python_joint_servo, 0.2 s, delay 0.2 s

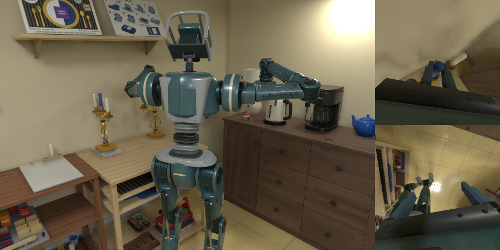R joints 114 84 -88 130 -71 108 -132, 300 -335 409, 0 0 -100, 0 -100 0, 110. L joints 74 54 -45 60 -130 69 19, 661 553 416, 66 25 -71, 36 -93 0, 20. Torso joints 482. Base. Camera -1130 -438 696, 89 35 -28, 36 -93 -2
right.servo_j([1.992, 1.468, -1.542, 2.261, -1.240, 1.879, -2.296])
right.gripper.move(0.110)
left.servo_j([1.299, 0.935, -0.790, 1.045, -2.262, 1.203, 0.326])
left.gripper.move(0.020)
torso.move(0.482)
base.move(0.000, 0.000, 0.000)

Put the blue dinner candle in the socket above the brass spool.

left.servo_j([1.293, 0.921, -0.795, 1.016, -2.268, 1.175, 0.319])
left.gripper.move(0.012)
